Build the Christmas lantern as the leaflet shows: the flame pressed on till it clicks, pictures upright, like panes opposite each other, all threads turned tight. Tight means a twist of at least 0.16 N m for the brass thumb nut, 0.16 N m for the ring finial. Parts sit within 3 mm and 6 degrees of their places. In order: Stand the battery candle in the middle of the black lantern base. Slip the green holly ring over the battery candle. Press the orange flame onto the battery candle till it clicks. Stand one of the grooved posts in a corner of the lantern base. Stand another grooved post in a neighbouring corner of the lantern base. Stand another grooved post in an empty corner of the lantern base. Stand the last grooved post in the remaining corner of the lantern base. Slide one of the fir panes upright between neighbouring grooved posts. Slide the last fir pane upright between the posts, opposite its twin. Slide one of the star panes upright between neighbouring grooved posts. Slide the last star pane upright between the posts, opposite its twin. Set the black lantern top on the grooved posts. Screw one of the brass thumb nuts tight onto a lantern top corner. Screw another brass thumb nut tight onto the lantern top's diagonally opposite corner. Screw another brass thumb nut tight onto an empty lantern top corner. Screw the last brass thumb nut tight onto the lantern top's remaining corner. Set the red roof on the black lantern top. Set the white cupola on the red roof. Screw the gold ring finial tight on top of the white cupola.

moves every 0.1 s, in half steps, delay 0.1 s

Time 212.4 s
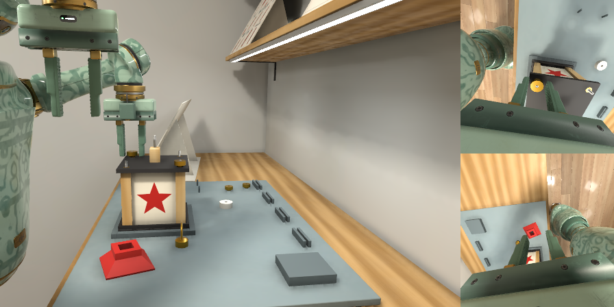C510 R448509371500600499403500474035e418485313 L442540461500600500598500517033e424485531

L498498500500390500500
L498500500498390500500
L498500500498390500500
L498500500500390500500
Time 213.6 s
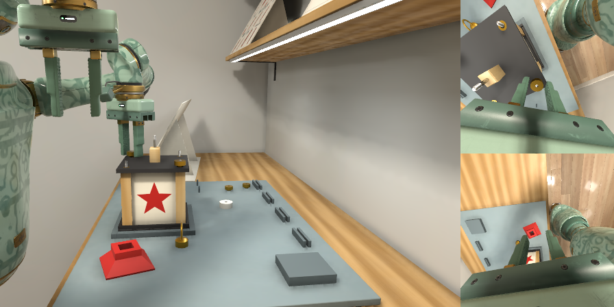C510 R448509371500600499403500474035e418485313 L442540460500600500411500545033e428497530

L498500500500398500500
L498500500500436500500
L498498500500478500467
L500498500500506500500
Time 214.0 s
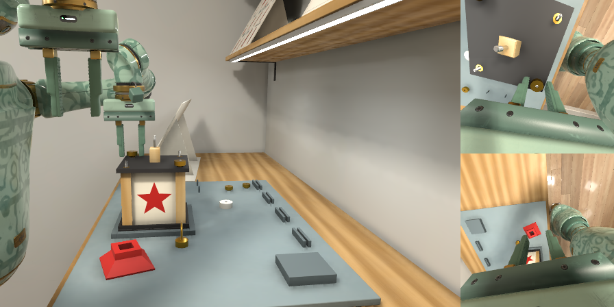C510 R448509371500600499403500474035e418485313 L442540460501600500402501481033e429501529

L500500500500524500500
L498500500500556500500
L498500502500588500500
L498500502500600500500
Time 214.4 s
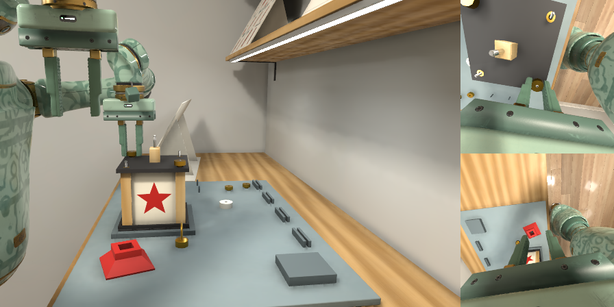C510 R448509371500600499403500474035e418485313 L442540460500600500400500498022e429500529

L500500502502602500500
L500500502502602500500
L500500502502602498500
L500500502502602498500
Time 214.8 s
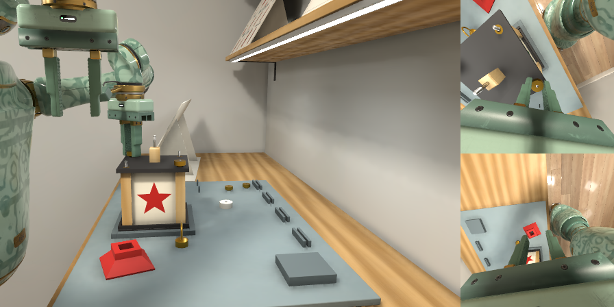C510 R448509371500600499403500474035e418485313 L442540460500600500426500567022e427495530

L500500502502602500500
L500500502502602500500
L500500502502602498500
L500500502502602498500
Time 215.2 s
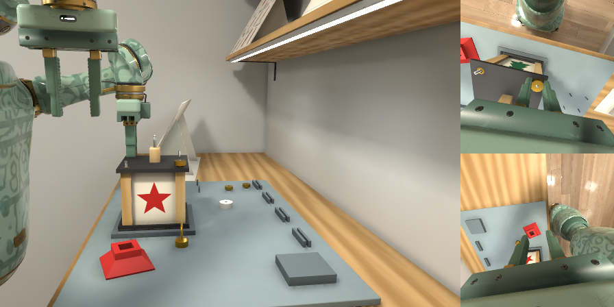C510 R448509371500600499403500474035e418485313 L442540460500600500494500600022e426490531

L500500502502602498500
L500500502502604498500
L502500502502604498500
L502500502502602498500
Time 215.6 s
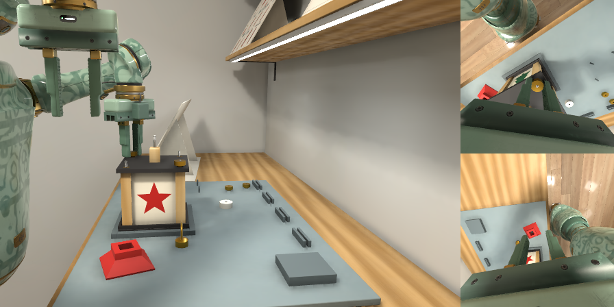C510 R448509371500600499403500474035e418485313 L442540460500600500565500576022e425487531

L502500502502602498500
L502500502502602498500
L502500500500602498500
L502500500500602498500
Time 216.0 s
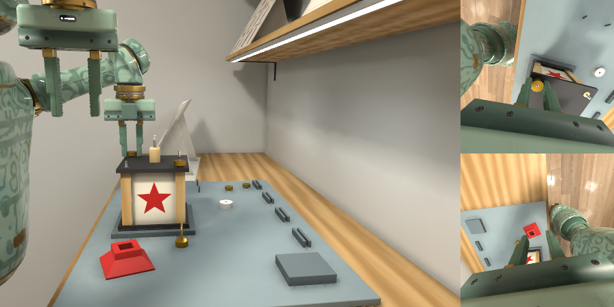C510 R448509371500600499403500474035e418485313 L442540461500600500600500509022e424484530

L502500500500602498500
L502500500500602498500
L502500500500604498500
L500500500500604498500
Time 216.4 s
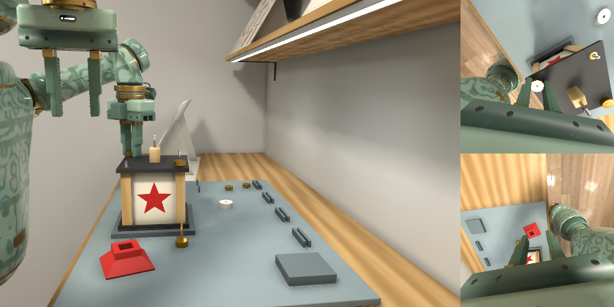C510 R448509371500600499403500474035e418485313 L442540461500600500578500437022e423481530

L500500500500602498500
L500500500500602498500
L500500500500600498500
L500500500500582498500
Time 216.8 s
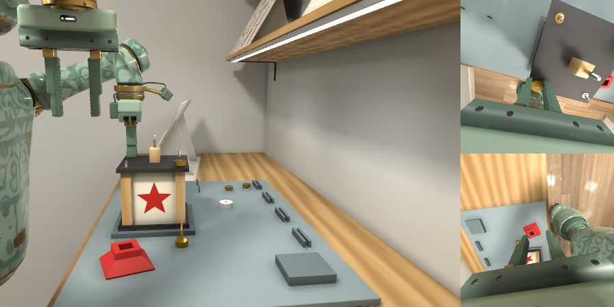C510 R448509371500600499403500474035e418485313 L442540460500600500512500401022e422479530

L500500500500562498500
L500500500500554498500
L500500500500550498500
L500500500502532498500
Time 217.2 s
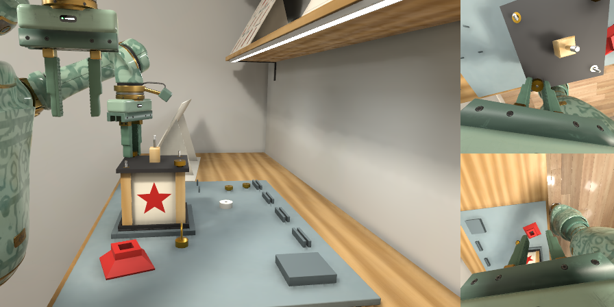C510 R448509371500600499403500474035e418485313 L442540460500600500461500408022e422478530

hold
L500500500500504500500
hold
hold
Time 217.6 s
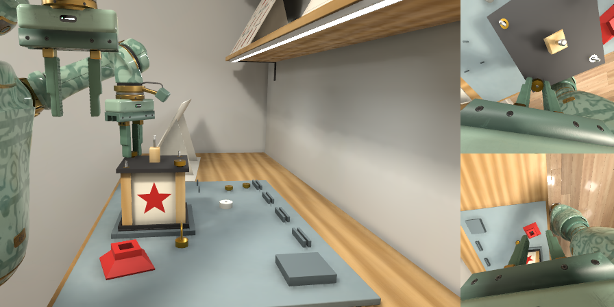C510 R448509371500600499403500474035e418485313 L442540460500600500449500414022e422478529

L500500500500502500513
hold
hold
hold
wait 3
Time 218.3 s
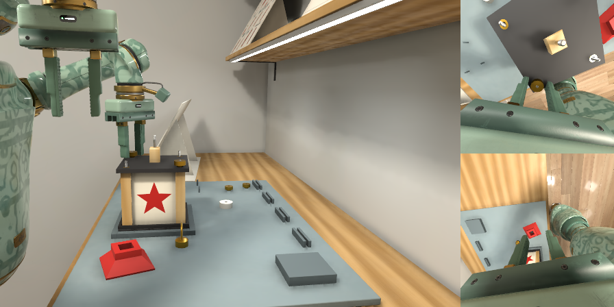C510 R448509371500600499403500474035e418485313 L443540460500600500448500415035e422478529

hold
L498486500
L500472500500498500500
L503462505500490500500
L512458512500480500500
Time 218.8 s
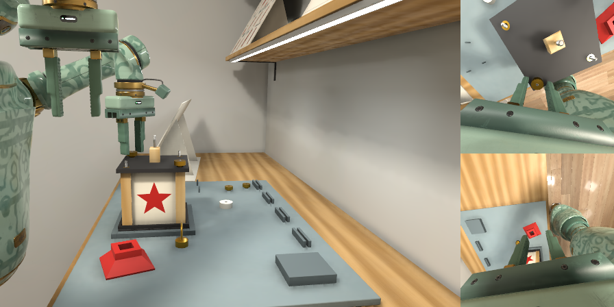C510 R448509371500600499403500474035e418485313 L443538460500600500448500415035e421476529

L529456524500462500500
L541458536500444500500
L548470544500432500500
L552484546500428500511
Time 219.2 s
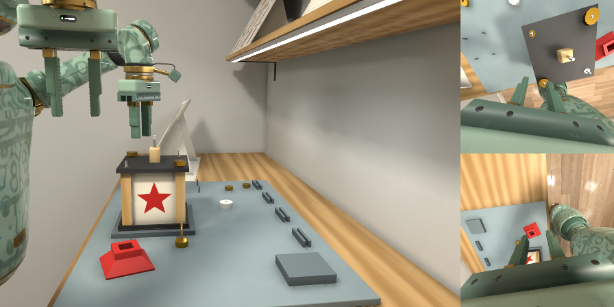C510 R448509371500600499403500474035e418485313 L449528465500600500474500403035e418473531

L550496546502428500500
L546504541502428500500
L543510539500428498500
L539512538500428498500
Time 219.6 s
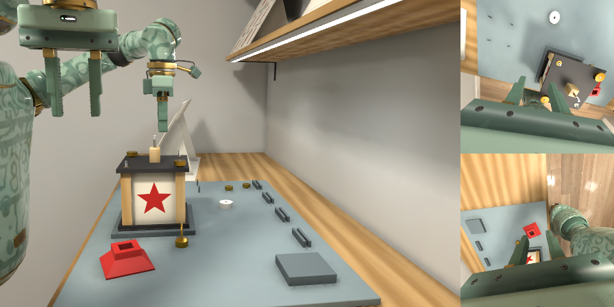C510 R448509371500600499403500474035e418485313 L459527475499600501528501404046e417473533

L537516538500428498500
L535518536500428500500
L535520534500428500500
L534522533500428498500
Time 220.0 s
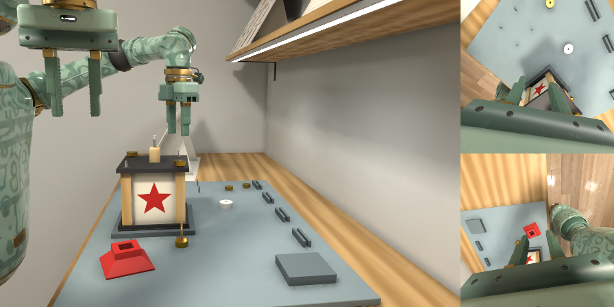C510 R448509371500600499403500474035e418485313 L468531483499600500574501433046e418477535

L532526531500428498500
L532524531500428500500
L530526531500426500500
L530528531500428498500
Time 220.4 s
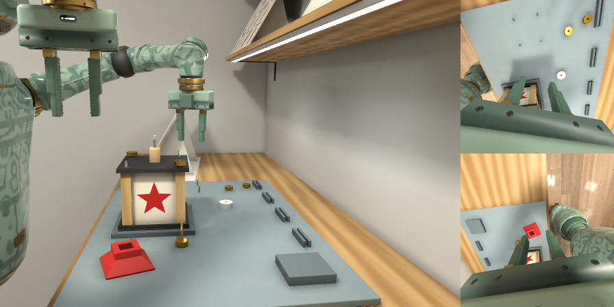C510 R448509371500600499403500474035e418485313 L474535489499600500597501475046e419481536

L530528531500428498500
L528528530500428500500
L528532528500428500500
L528534528500428498500
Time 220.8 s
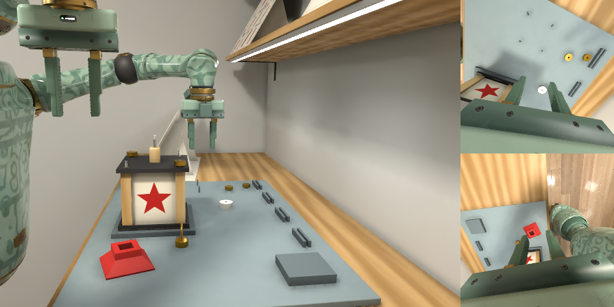C510 R448509371500600499403500474035e418485313 L482542497499600500593501536046e421487536

L530534531500428498500
L530536533500428498500
L530542531500428500500
L532544531500428500500
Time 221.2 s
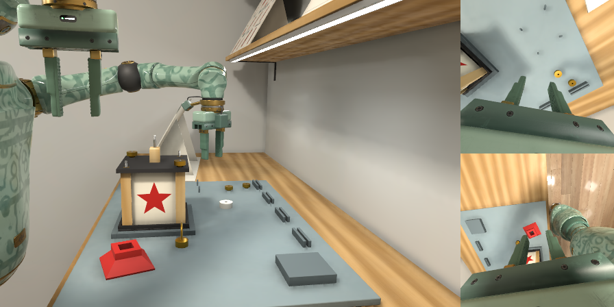C510 R448509371500600499403500474035e418485313 L488550504500600500560500580046e423493536

L534546533502430498500
L531548535502432498500
L528548532500442498500
L524542528500456498500
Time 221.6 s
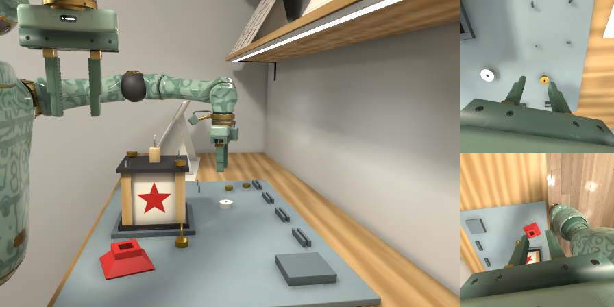C510 R448509371500600499403500474035e418485313 L495561511500600501511499599046e427500533

L517532519500470500500
L512522512500482500500
L505510505500492498500
L500502502
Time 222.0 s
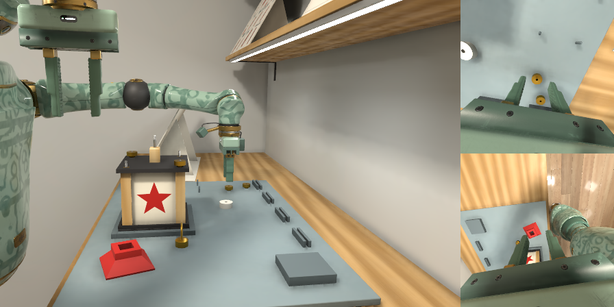C510 R448509371500600499403500474035e418485313 L500568516499600500486499599046e429506530

hold
hold
hold
L500506500
L500516500
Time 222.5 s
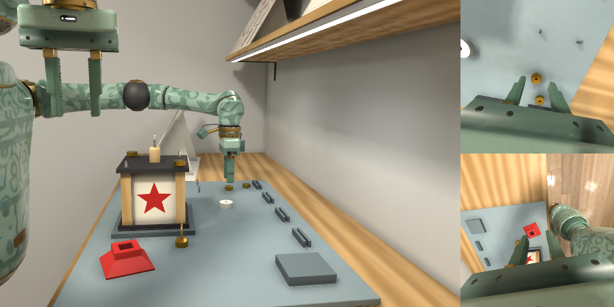C510 R448509371500600499403500474035e418485313 L500569516500600501485499599046e429506530

L498526498
L498528500
L498524500
L500514500
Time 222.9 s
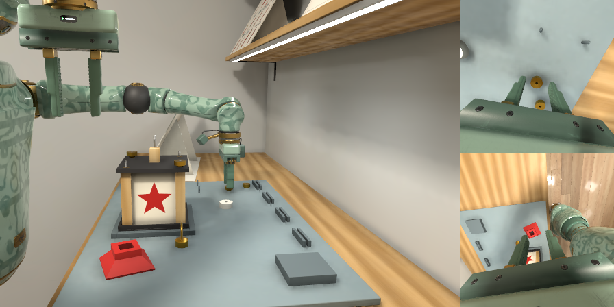C510 R448509371500600499403500474035e418485313 L500574516500600501485499599046e429509530

hold
hold
L498500500500500500460
L498500502500500500460
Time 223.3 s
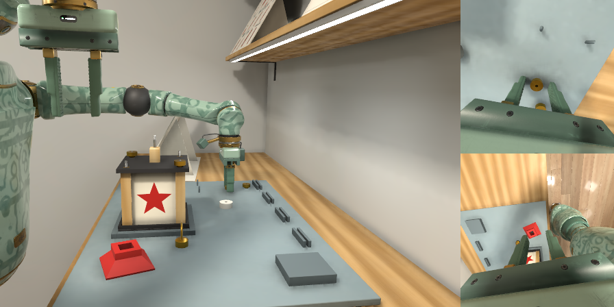C510 R448509371500600499403500474035e418485313 L500576516500600501485499599046e429510530

L500500500500500500460
L500498500
hold
hold
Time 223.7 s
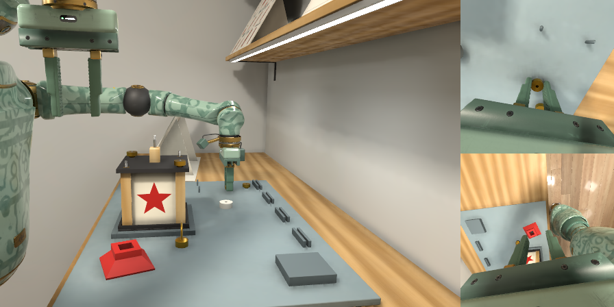C510 R448509371500600499403500474035e418485313 L500576516500600501485499599023e429510529

L498486500
L498472498
L494456489502496500500
L485440476500490500500
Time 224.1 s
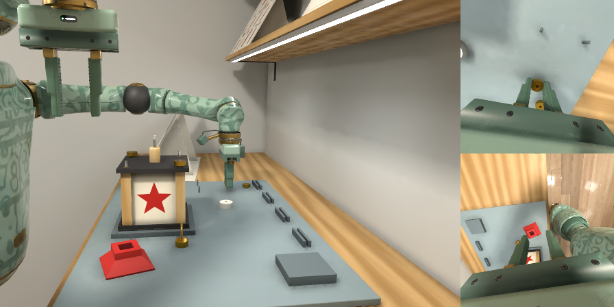C510 R448509371500600499403500474035e418485313 L500572515500600501485499599023e429508530

L474430460500486500500
L463426446500482502500e486462514
L457430437500478502500e488466510
L454434430500474502500e491468505
